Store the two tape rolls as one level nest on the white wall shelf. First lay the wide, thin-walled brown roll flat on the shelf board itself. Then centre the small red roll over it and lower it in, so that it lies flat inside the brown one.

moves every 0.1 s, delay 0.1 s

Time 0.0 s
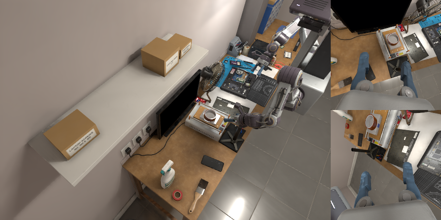C552 R651752525456580460489539591072e722685578 L590745427463572559589509544072e634662423

hold
B500502500
B499508500
B498516500
B497525500
B496534500
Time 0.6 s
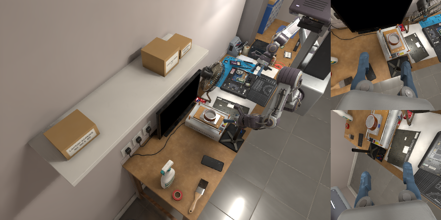C552 R649752520456580460489539591072e719685574 L587745422463572559589509544072e631662418

B494542500
B493548501
B493554501
B493560500
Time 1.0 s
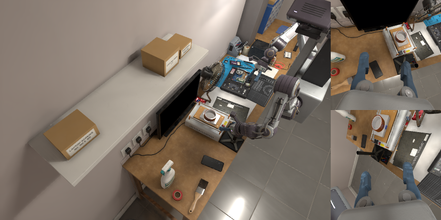C552 R639752503456580460488539591072e709685557 L578745405463572559589509544072e622662402

B492565500
B491569500
B490572501
B490574501
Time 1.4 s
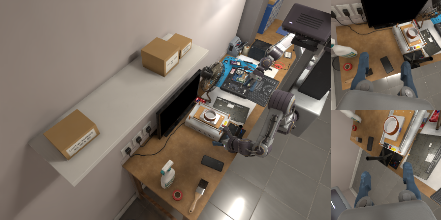C552 R627752482456580460488539591072e695685533 L566745384463572559589509544072e608662377

B490575501
B491574500
B491573500
B491572500
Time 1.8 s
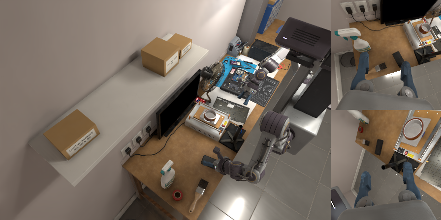C552 R611752455456580460488539591072e680685506 L550745357463572559589509544072e593662351

B491569501
B491565501
B492560501
B493555500
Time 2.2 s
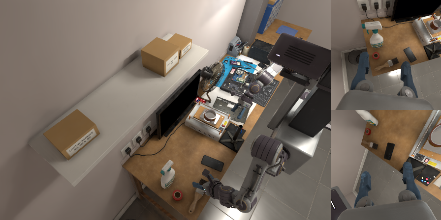C552 R597752431456580460488539591072e666685483 L536745333463572559589509544072e579662327

B494548500
B495541500
B496533500
B497525500
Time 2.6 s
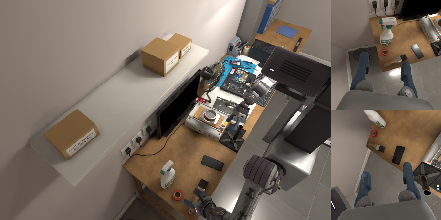C552 R588752414456580460488539591072e657685467 L527745316463572559589509544072e571662312

B498517500
B499509500
hold
hold
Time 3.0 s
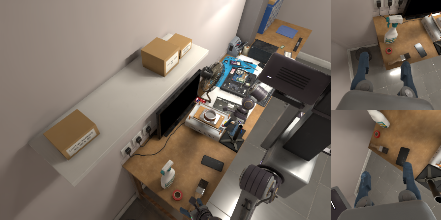C552 R584752409456580460488539591072e655685463 L524745310463572559589509544072e568662308

hold
hold
R500502505502502499460 L499505503497502501460
R500504511503503498460 L498511507494504501460e487504516
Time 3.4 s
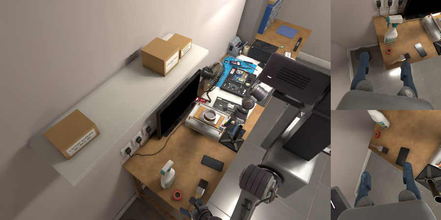C552 R585752409456580460488539591072e655685463 L524745311463572559589509544072e568662308

R500508520506506497460 L497520512489507502460e478508530
R500511528509508496461 L496528516485509503460e474511539
R500514535511510494500 L496533520481511503460
R500516540513512493500 L495536522479512504460
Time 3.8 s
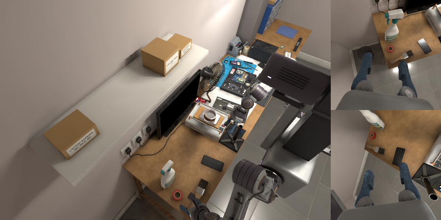C552 R584755415456584468495534594049e655684463 L523751314466578553592516536051e561665318

R501517544514513493500 L495538522479512504460
R501518545514513493500 L495539522479513504463e486516545
R501518545514513493500 L496539521478513504500e490518545
R501519545515513493500 L496538521478513504500e493521548
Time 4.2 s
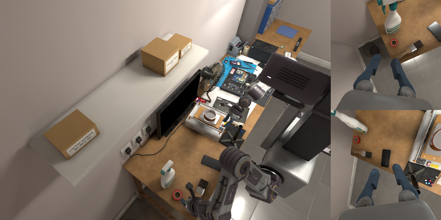C552 R584760428459590486510520597030e653683461 L521763321468587538595526519015e556670332

R501519545515514493500 L495538520478513504500
R501520544515514493500 L495539520478513504500
R501520543514514493500 L494540520479513503500
R501521543514513493500 L495542521481514502500
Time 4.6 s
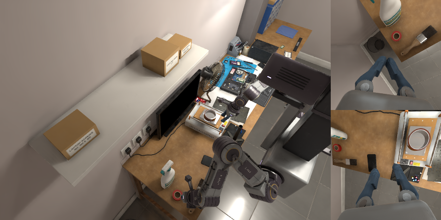C552 R585766442466594505525504597030e647682459 L519775327469593521595532498000e554679348

R501522544512513495500 L495547522485517498500
R501524545509513497500 L496552524488519494500
R500527546505513501500 L496556525490520491500e488548523
R500529548502513504500 L496558525491520489500e487549517
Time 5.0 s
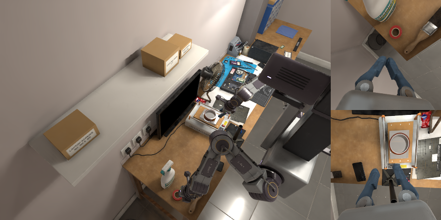C552 R585774458473594521540491591030e642685460 L517792335476597510593526473000e552692358

R500532549499513506500 L497560523492521489500e488551514
R500533548498513508500 L497560522492521488500e488551508
R501533545498513508500 L497558520493520489500e490550505
R501530541498511507500 L497555519493519490500e492549502
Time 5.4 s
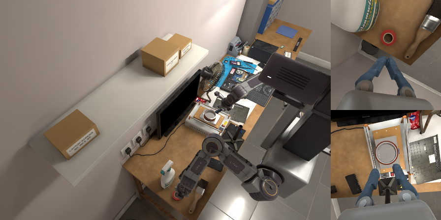C552 R584784473470592524552495585030e644694466 L516811342491599505587511451000e548708362

R501525533498509506500 L497545515494516492500e494542499
R500519524499507505500 L497535511495512494500e496533499
R500511514 L498521506497507496500
R500506507 L499510503
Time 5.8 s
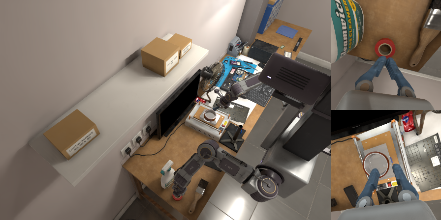C552 R584790481467591525559499580030e646700468 L516823346499600501579501439000e546720361

hold
R500501501
hold
hold
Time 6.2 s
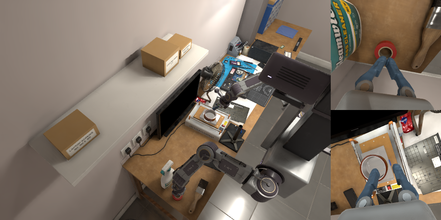C552 R584791482467591525560500580030e646700469 L516824347500600500578500438000e546720361

R497509500 L499504500
R494519500 L499509499
R493528501 L499515499500501500500
R493532501 L499517499
R495532502 L500517500
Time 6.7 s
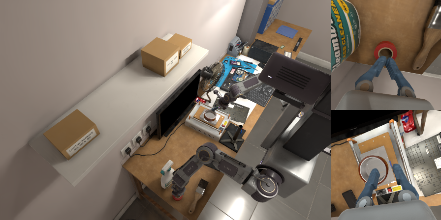C552 R582798482467591525560500580030e642705469 L515828346500600500578500437000e545724360

R497529502 L500515500
R498520501
hold
L500502500
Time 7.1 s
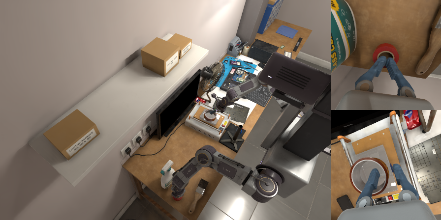C552 R582806483467591525560500580030e639710468 L515832346500600500578500437000e545727359

hold
hold
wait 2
R500500500500500500470 L500503500
L500507500500499500500
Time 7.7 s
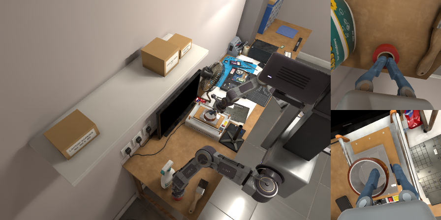C552 R581806483467591525560500580030e639710468 L515832346500600500578500437000e545727359

L500509500
L500509500
L500507500
L500504500
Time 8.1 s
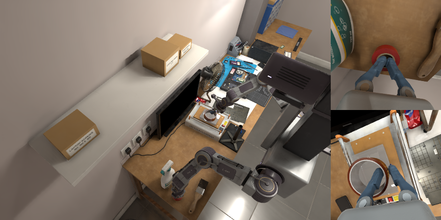C552 R581806483467591525560500580007e639710468 L515835346500600500578500438000e545729358

hold
hold
hold
hold
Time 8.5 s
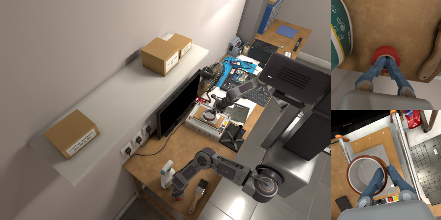C552 R581806483467591525560500580006e639710468 L515835346500600500578500438000e545729358

hold
L500500500500500500514
L500500500500500500503
hold
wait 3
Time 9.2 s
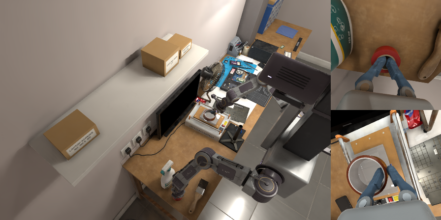C552 R581806483467591525560500580006e639710468 L515835346500600500578500438002e545729358

hold
R500492500 L500490500
R500483500 L500478500
R500468500499499500500 L500459501501499499500
R499457499499498500500 L501445502503498499500e506454510
R499447498499497500500 L503434503505496498500e507445506
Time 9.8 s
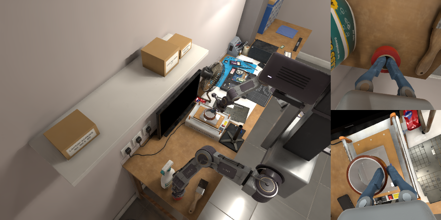C552 R581798483466591525560500580006e642705469 L515825347500600501579501438002e545721360

R498441496500496499500 L505428505507493497500e509442502
R497438491500495499500 L507426510508492496500e512439498
R496437488500494499500 L508426516509491496500e516441496
R496437484500494500500 L510428523509492496500e521443496
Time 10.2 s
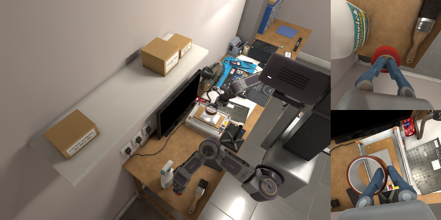C552 R581782481465591523556500583006e647694467 L517806348502600508583503444002e549702361

R496438482499495500500 L511429529509492496500e526446496
R495438480499495500500 L511431533508493496500e530450497
R494439480500496499500 L511432537508493496500e531451492
R494439479500495499500 L512434539508493496500e532453486
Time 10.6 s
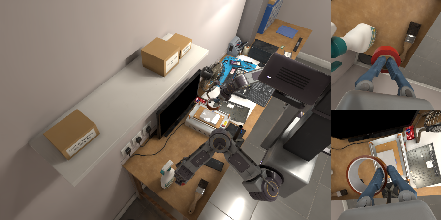C552 R579760475464591521551501586006e652684462 L520781358504598518588505452002e558686360

R494439478500495499500 L512434540508493496500e531453479
R494439477500495500500 L512434540508493496500e530457474
R494438477500495500500 L512434541508493496500
R494439478499495500500 L511434541508492496500
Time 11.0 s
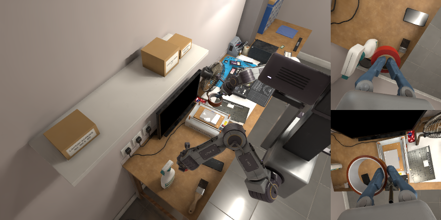C552 R578741468463591519546500589006e655676456 L524761371506596527591506460002e568672354

R494439478499495500500 L511434541508492496500
R494442478499495500500 L511436540508493497500
R494447480500495499500 L511439538508493497500
R495456483 L509449532507495497500
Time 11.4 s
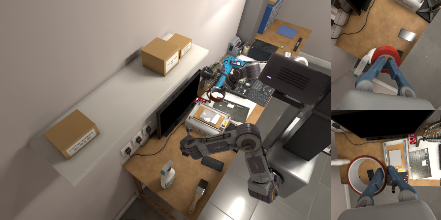C552 R576723462462591517542501591006e655669449 L527741383506593535594506468002e575665347

R496467488500497500500 L507461525506496498500
R497480492 L504476515
R499490496 L503487508
L501495503501499499500
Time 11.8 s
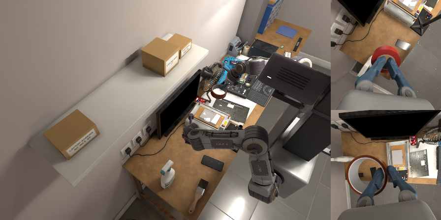C552 R575715459461591516539500592006e655666445 L529731389506592540596506471002e577662344

hold
hold
hold
hold
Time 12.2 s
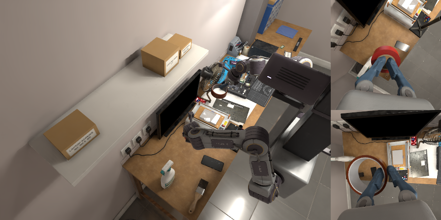C552 R575715458461591516539501592006e655666445 L529731390507591540596505472002e577662343

R500498500 L500497500
R500494500e499494500 L500493500e501494503
R500488500e499488500 L500488500e501488503
R500482500e499481501 L500483500e501482503
R500477500e499477501 L500478500e500477501
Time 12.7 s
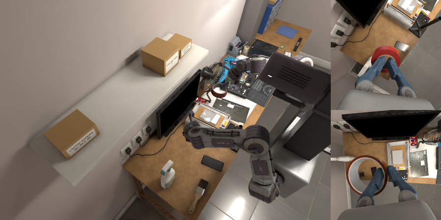C552 R575711458461591516539500592006e655663445 L529727390507591540596505472002e577660344

R500472500e499473499 L500472500e501473500
R500467500e499470498 L500467500e501471498
R500465500e499469497 L499465500e501470497
R500467500e499470498 L499467500e500470498
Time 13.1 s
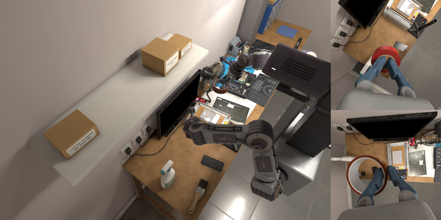C552 R575701458461591516539501592006e655655444 L529717390507591540596505472002e577651343

R500470500e499471499 L500469500e500471499
R500471500e499471500 L500471500e500471500
R500471500e499471500 L500471500e501471500
R500472500e499471500 L500472500e500471500
